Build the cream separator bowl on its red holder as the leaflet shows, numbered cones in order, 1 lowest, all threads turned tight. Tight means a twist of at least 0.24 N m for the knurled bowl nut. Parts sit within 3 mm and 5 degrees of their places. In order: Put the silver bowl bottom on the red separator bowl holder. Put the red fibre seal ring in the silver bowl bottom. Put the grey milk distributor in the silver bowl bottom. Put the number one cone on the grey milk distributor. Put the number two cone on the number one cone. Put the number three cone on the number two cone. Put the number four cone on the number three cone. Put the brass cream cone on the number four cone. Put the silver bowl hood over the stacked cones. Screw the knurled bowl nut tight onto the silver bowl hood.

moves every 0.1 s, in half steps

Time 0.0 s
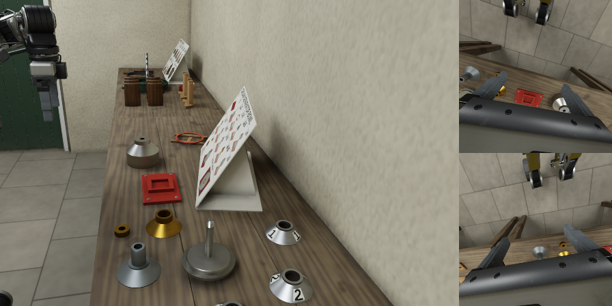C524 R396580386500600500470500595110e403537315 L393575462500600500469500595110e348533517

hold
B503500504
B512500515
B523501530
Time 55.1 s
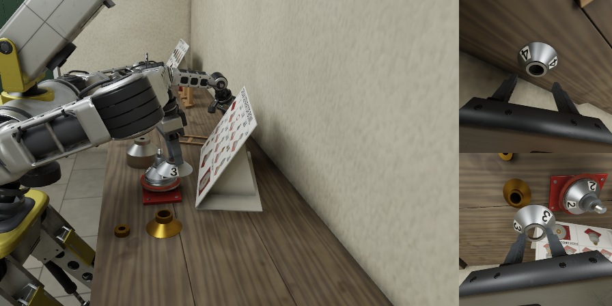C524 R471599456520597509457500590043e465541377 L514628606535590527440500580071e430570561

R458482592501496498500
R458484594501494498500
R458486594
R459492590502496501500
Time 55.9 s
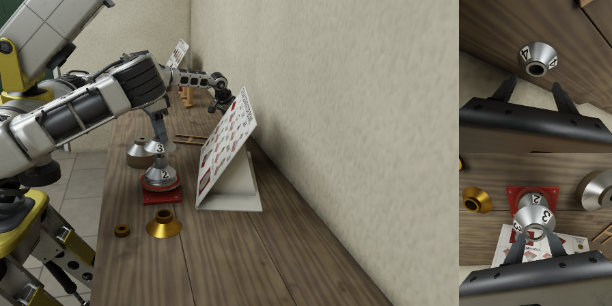C524 R457599487520597510453501588043e460540411 L514628606535590527440500580071e430570561

R499532502
R500520500
hold
R501500498
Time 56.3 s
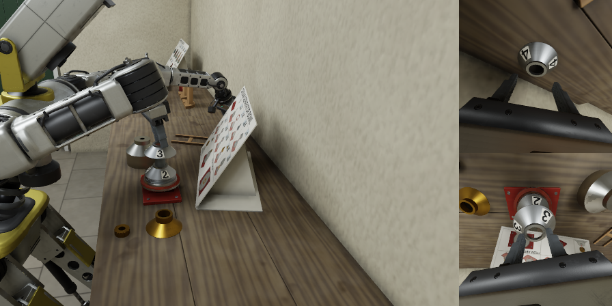C524 R457603487520597510453500588043e461542411 L514628606535590527440500580071e430570561

hold
R500502500 L500502500
R498512499 L501514498
R499524497 L501528498
R499538497e503508502 L501530498
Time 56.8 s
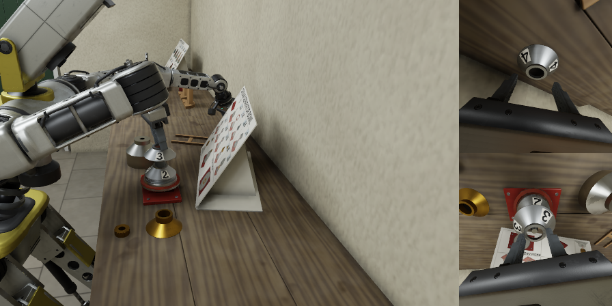C524 R457605487520597510453501588043e462543411 L514631606535590527440500580071e430571560

R500548500 L501522498
R500548500 L501512498
R500542500 L501504498500500500460
R500530500 L500500500500500500460
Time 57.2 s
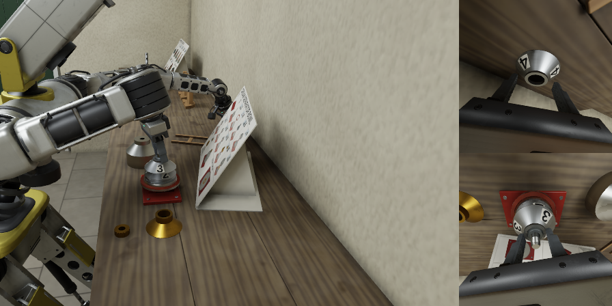C524 R457615487520597510453501588043e463546413 L515634606535590527440500580061e431572560

R500520500 L500500500500500500460
R500510500 L500502500500500500490
L500500500500500500490
L500500500500500500490
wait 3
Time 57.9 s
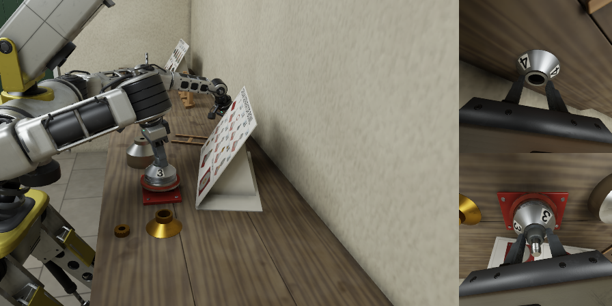C524 R457618487520597510453500588043e463548413 L514634605536589527440500580043e431572560

hold
R500500500500500500518 L500476500
L498450499500498500500
L489426488500496500500
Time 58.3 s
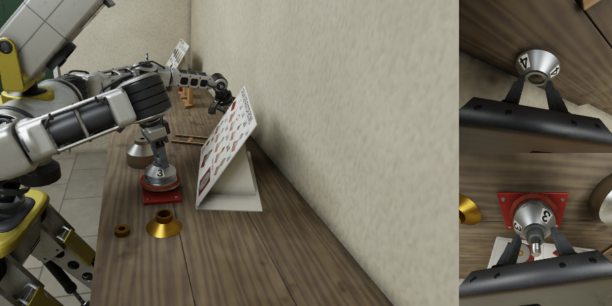C524 R457618487520597510453500588061e463548413 L514626605535589527439500579043e430570561

R500496500500500500512 L477414473500494500500
R500476500 L462418459500492500500
R500454496 L453430448499492502500
R502438482 L445442438499494502500
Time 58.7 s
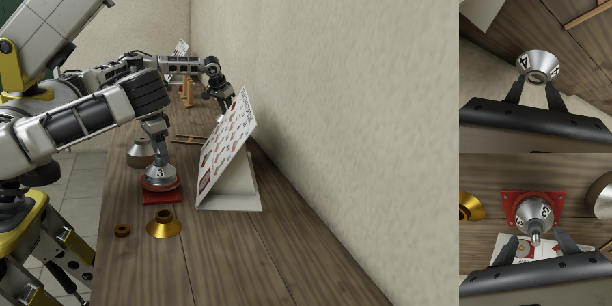C524 R457611486520597510453500588073e462545412 L505610596534589529435500576043e418563566

R504436467 L442452432500494500500
R508454443 L438462427500492500500
R509480423 L436468426499492502500
R512502410 L437474421499494502500
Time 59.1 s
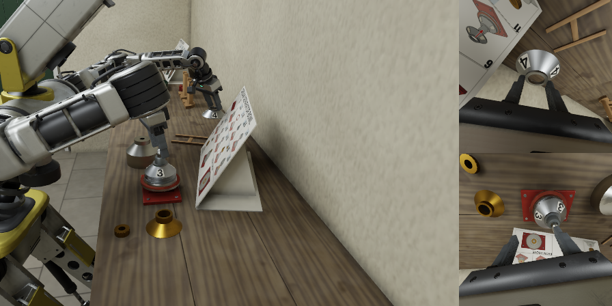C524 R459603472520597511453500588073e464540399 L492601580532589532431499572043e405564570

R516518405 L438476420499494502500
R516530405499500502500e507510407 L441480417499492502500
R519536408e502514408 L448480414497492501500
R521544411e499522416 L450482411499492502500
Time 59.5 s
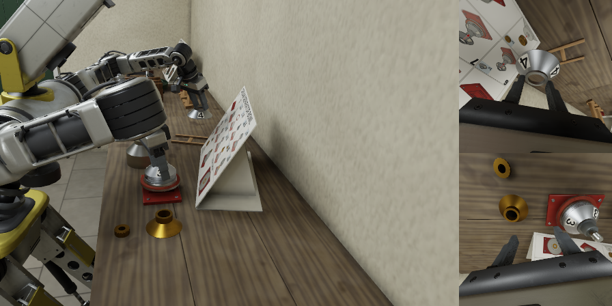C524 R463610452520597511453500588073e466543379 L479596562531589533427500568043e399566571

R521550419 L454482409499494502500
R517556437 L458484406499494502500e518476495
R512556455 L462486404499492502500e529466492
R506546475 L466488402499492502500
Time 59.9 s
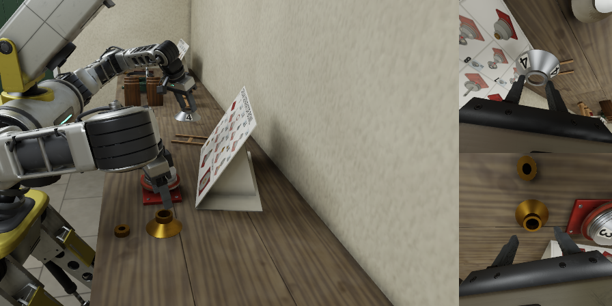C524 R466622439520597511453500588073e465549365 L470593542529589535423500564043e402562570

R504532491 L469490400499492502500
R501518498 L472492399499492502500
L473494397499494502500
R500500500 L476494397497494501500e570438454
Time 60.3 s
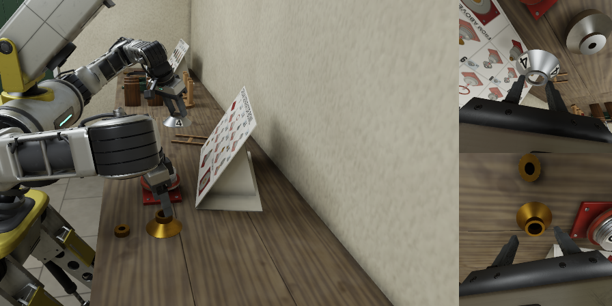C524 R466625439520598510453500588073e466552365 L464591520527589537420500560043e415552565

L479496396497492501500e568426442
L479500396499492502500e567422429
L478504398499492502500e566432419
L477514402498492503500e566448416
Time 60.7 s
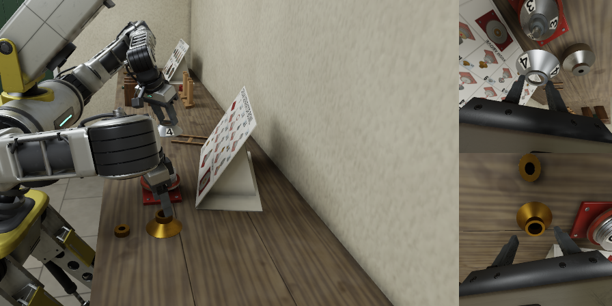C524 R466625439520598510453500588073e466552364 L460591498525589538416500554043e429536550

L481524412498494503500e562464418
L487536442497496501500
L494544472
L497544491
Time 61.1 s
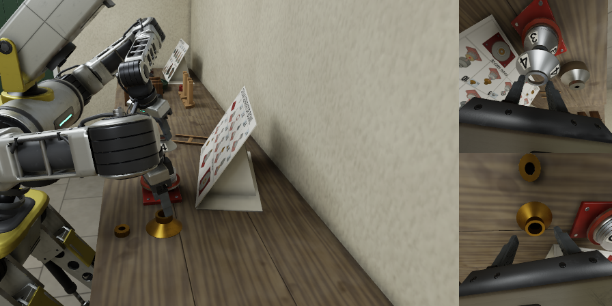C524 R466625439520598510453500588073e466552364 L457599488523589538415500552043e439532537

L499536497499500502500
L498520499
L500506500
hold
hold
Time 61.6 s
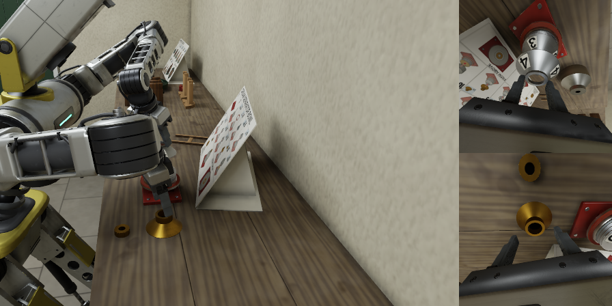C524 R466625439520598510453500588073e466552364 L457602488523590538415500552043e442535537

R500520500 L499508497
R502540501 L496518495
R502542501 L497532498
R500532500 L500542500
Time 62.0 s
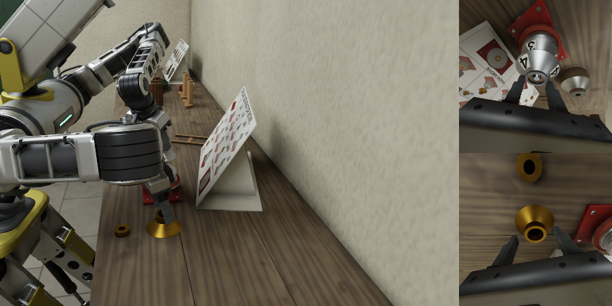C524 R467631439520598510453500588073e467556366 L457606487523590538415500552043e444536536

R500518500 L500544500
R500506500500500500460 L500538500e514512490
R500500500500500500460 L500528500
R500500500500500500460 L498518499
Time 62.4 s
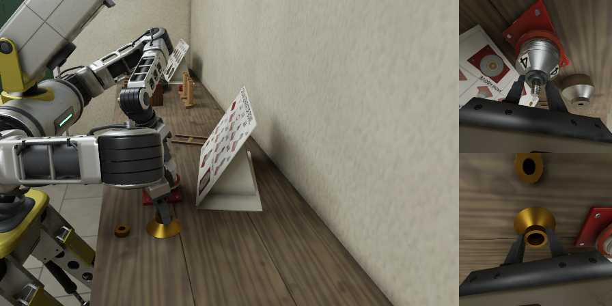C524 R467634439520598510453500588042e468557366 L457615487523590538415500552043e447539534

R500500500500500500490 L498510499
R500500500500500500490
R500500500500500500490
hold
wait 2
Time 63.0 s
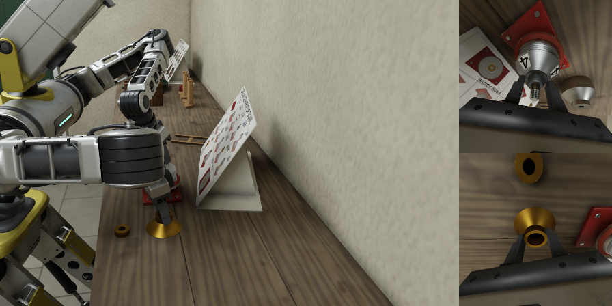C524 R467634439520598510453500588042e468557366 L457616487523590538415500552042e448540533

L500500500500500500518
hold
hold
hold
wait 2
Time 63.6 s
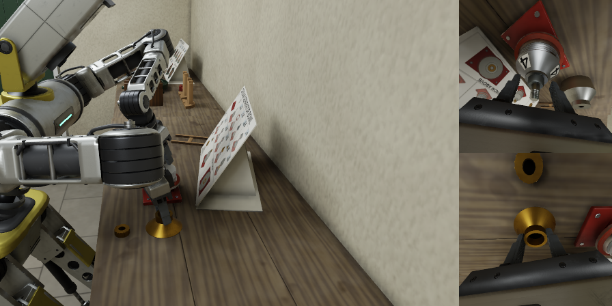C524 R467634439520598510453500588042e468557366 L457616487523590538415500552060e448540533

L502486501499498502512
L502462501495498504500
R500484500 L501440510486496507500
R499458502 L499426523477494514500
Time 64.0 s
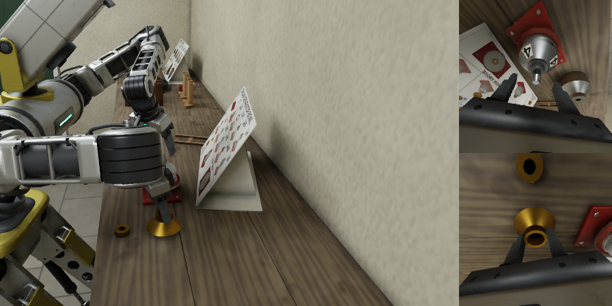C524 R467631439520598510453500588042e468556366 L457606489518593532413500550072e442538539

R498430511 L497432546471492515500
R495410523 L499456568470490517500
R489404543e489444531 L494484587470490517504
R486412562500498500500e493446555 L484506595469490516500
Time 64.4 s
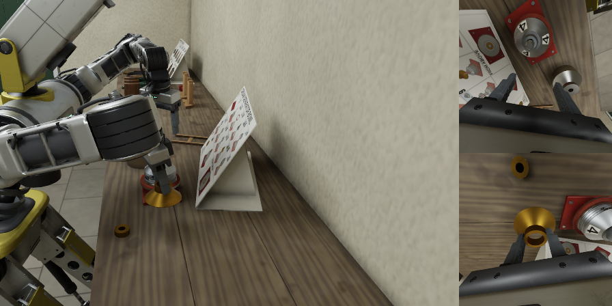C524 R465612446520598510453500588042e465546368 L456598504505599510410500544076e422548560

R481426578e496456573 L468518594469490516504
R479438589 L452524586469490516500
R477448595 L437530576468488513503
R478454597 L428532568468488513500
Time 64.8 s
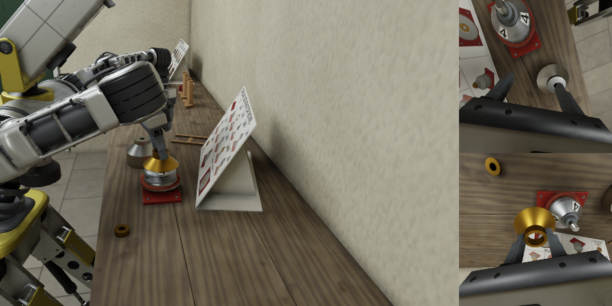C524 R460599465519598510452500588042e464539387 L444604522494599485407500536084e395568571

R477464599 L427534558471490512500
R477476602 L436536547474490512500e404570483
R482494584 L455534533480492509500
R490516548 L478526516488496504500
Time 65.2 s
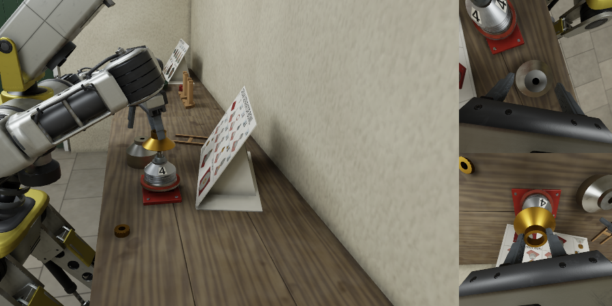C524 R456596485519598510452501588042e460537407 L432611532489594466405500530084e374583569

R498534518 L492514505496498502500
R500538504502498501500 L500504500499498502500
R499530502
R500514500 L500500500
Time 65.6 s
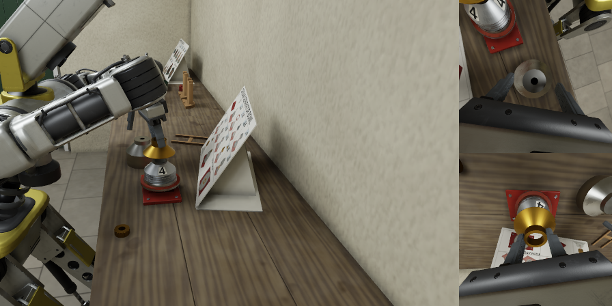C524 R456603486519598511451500587042e461540410 L432612532489593465404500530084e372584568

hold
hold
hold
R503512499 L502520501
R504528500 L502538501
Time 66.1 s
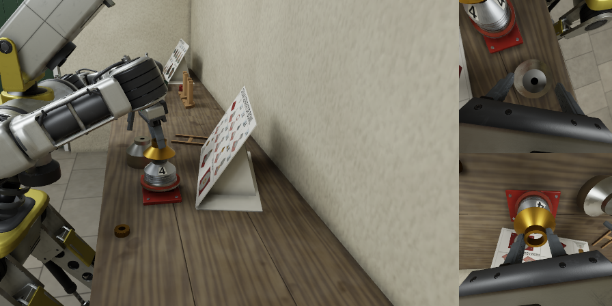C524 R456604486519598511451500587042e461541410 L432614532489593465404500530084e371584568

R503542502 L501540503
R501546503 L499530502
R498538499e500508507 L500516500
R498526499 L500506500
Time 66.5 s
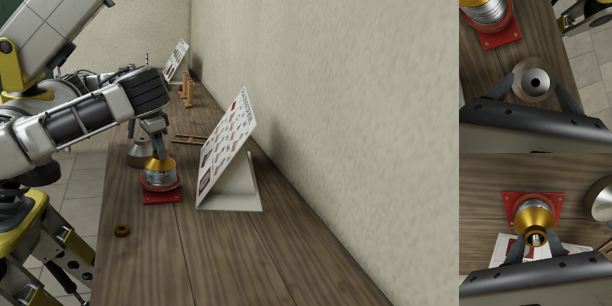C524 R456613486519598511451500587042e462544411 L432621532489593465404500530084e370584567

R500512500
hold
R500500500
L500500500500500500460
L500500500500500500460
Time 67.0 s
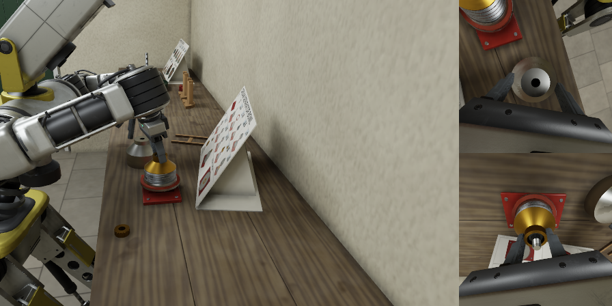C524 R456614486519598511451500587042e462545412 L432621532489593465404500530084e370584567

L500500500500500500460
L500500500500500500460
L500500500500500500490
L500500500500500500490
L500500500500500500490
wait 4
R500500500500500500518
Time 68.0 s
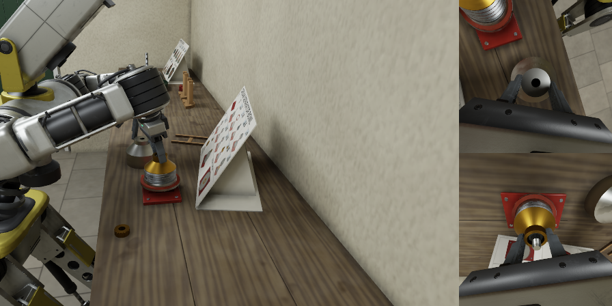C524 R456614486519598511451500587042e462545412 L432621532489593465404500530053e370584567

hold
hold
hold
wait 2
R500490500500500500512 L501486498
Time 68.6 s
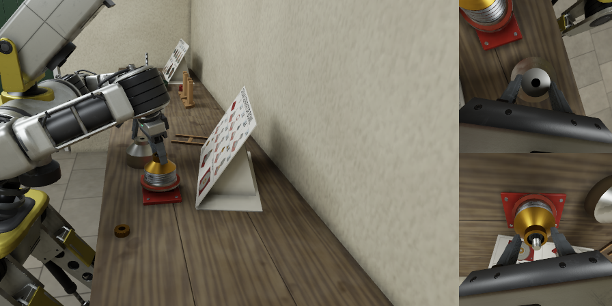C524 R456614486519598511451500587062e462545412 L432621532489593465404500530053e370584567

R500470500 L502462497
R497462486499496502500 L509436487
R492472464498490503500 L521416468
R485494438497486505500 L531410451
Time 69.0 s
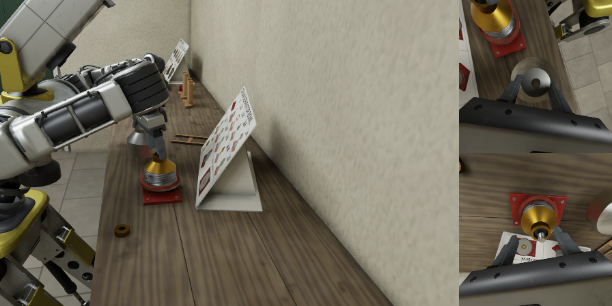C524 R455608481517598510447500585072e462542408 L435606527489593465404500530053e376580570

R479514418495482508500 L537416438
R475530406494480510497 L542426432
R474538403492480509500 L544432428
R476542404492478509500 L545438422
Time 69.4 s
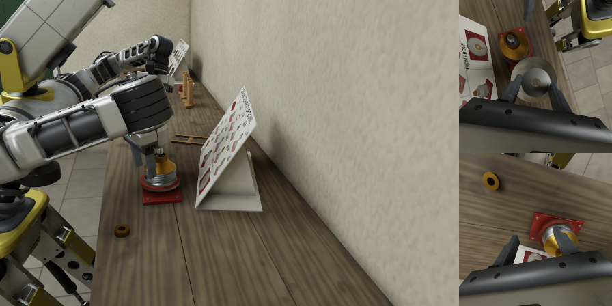C524 R450615461509599508435500576069e467544391 L444590512489593466405499530053e394567571

R476544404493478507500e509518427 L544444417e582430479
R475544406493478507495e502518430 L543458411e579430473
R476546408491478506500e501522432 L542472406e579436465
R479548415491480506500e499526438 L535492416e569454466
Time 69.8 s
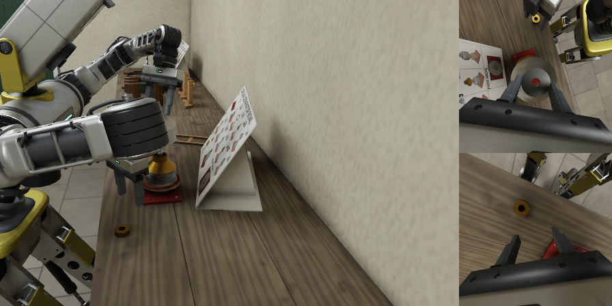C524 R444625440503600504423500564064e468549375 L454582492489593466405499530053e413552565

R481546426491482506500e497526448 L526514441e548476476
R485538445494486506500e498522463 L516540468e524500489
R492526471496490502500 L506568490e507520504
R498512489 L500572500e499526509
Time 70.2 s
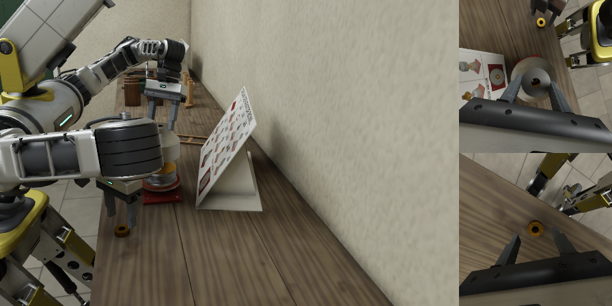C524 R442632430500600500417500556064e467554367 L456593486489593465404499530053e420551562

R498504499 L498556503e497520508
L499532502
hold
hold
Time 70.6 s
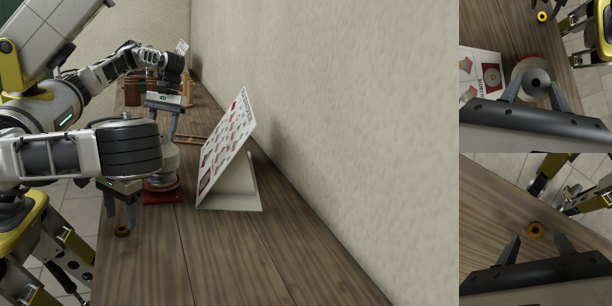C524 R442632430500600500417500556064e467554367 L456599486489593465405500530053e420554563

hold
hold
R500518500 L500512500498500499500
R500536500 L498528499497500501500
R500538500 L497542501
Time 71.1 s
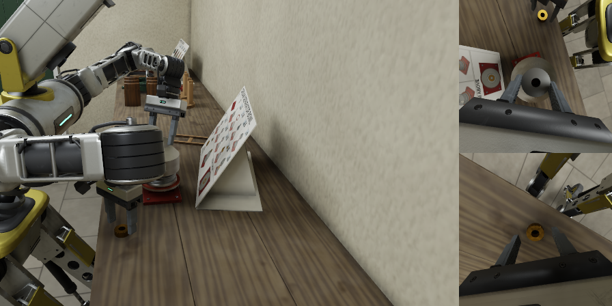C524 R442637430500600500417500556064e468556368 L456603486489593464404500530053e420555564

R500530500 L497548501
R500516500 L498540499
R500506500 L500526500
L500512500
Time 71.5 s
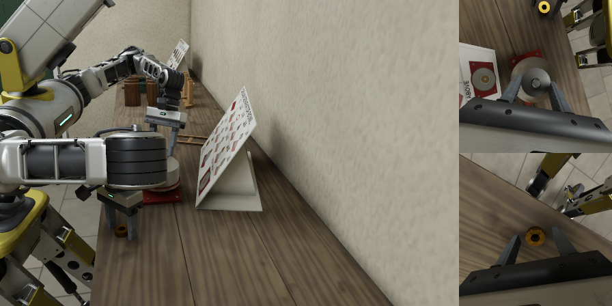C524 R442640430500600500417500556064e469559369 L456611486489593464404500530053e420559564

hold
hold
R500500500500500500460
R500500500500500500460
R500500500500500500460
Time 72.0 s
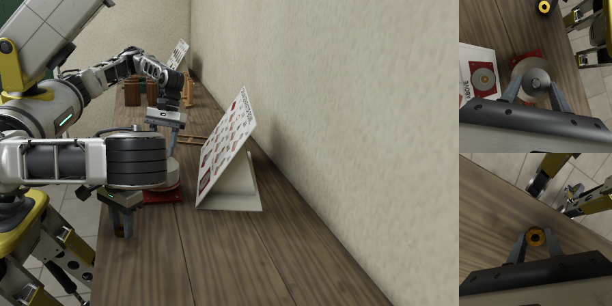C524 R442640430500600500417500556035e469559369 L456611486489593464404500530053e420559564

R500500500500500500490
R500500500500500500490
R500500500500500500490
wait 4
L500500500500500500518
hold
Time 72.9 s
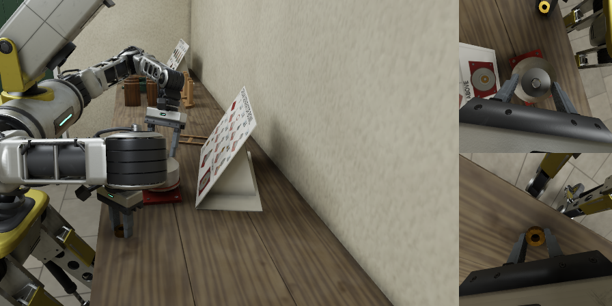C524 R442640430500600500417500556035e469559369 L456611486489593464404500530071e420559564

hold
hold
R500486500500498500500
R501460503500496500500
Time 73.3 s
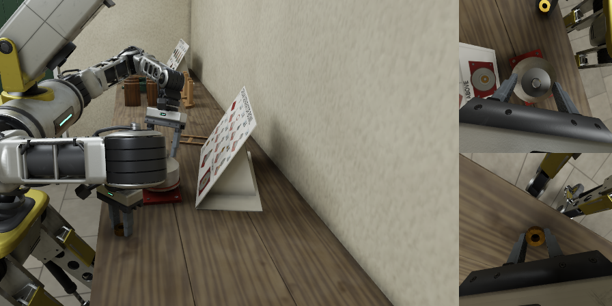C524 R442638430500600500417500556035e469559369 L456611486489593464404500530071e420559564

R505436518500492500500 L500490500500500500512
R511422538500486500500 L501472503
R518422561500484500500 L513458518497500501500
R520430580500482500500 L531454541494498501500
